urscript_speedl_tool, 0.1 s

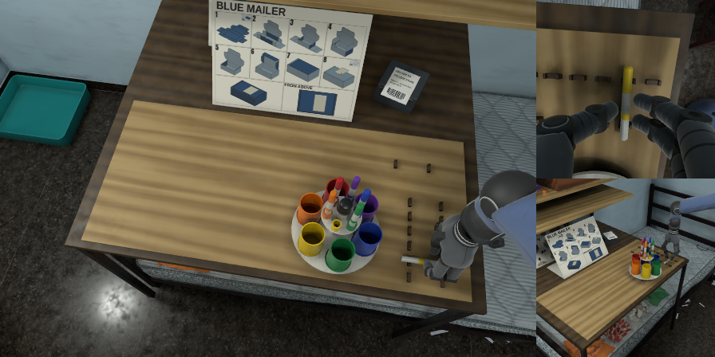R 381 953 260, 0 100 0, -16 0 -99, 18, tips 0 -21 177, 15 19 178, -15 20 178. Base. Camera 1797, -1 90 44, 100 1 0

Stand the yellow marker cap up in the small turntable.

speedl(in_tool([0.004, 0.000, 0.058, 0.00, 0.00, 0.00]), a=5)
rq_move(225)
set_thumb([0.000, 0.000, 0.000])
set_index([0.000, 0.000, 0.000])
set_middle([0.000, 0.000, 0.000])
set_base([0.000, 0.000, 0.00])
